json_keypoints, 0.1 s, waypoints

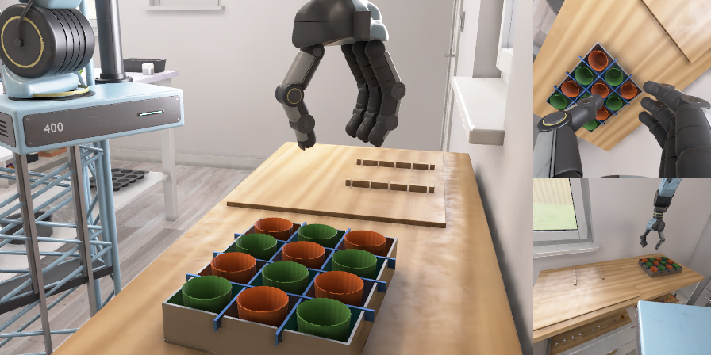R 676 109 206, 1 2 -100, 40 92 3, 64, tips 0 -45 176, 30 43 178, 0 43 179, -30 43 178. Camera 1111 -466 356, -67 68 -29, 71 70 0
{"arm": {"points": [674.4, 106.1, 325.8, 659.0, 70.3, 204.8, 692.3, 147.8, 207.0], "thumb": [0.0, -44.7, 175.9], "index": [30.3, 42.9, 177.8], "middle": [0.0, 43.0, 178.5], "ring": [-30.3, 42.7, 178.0]}}

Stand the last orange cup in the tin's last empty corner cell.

{"done": true}
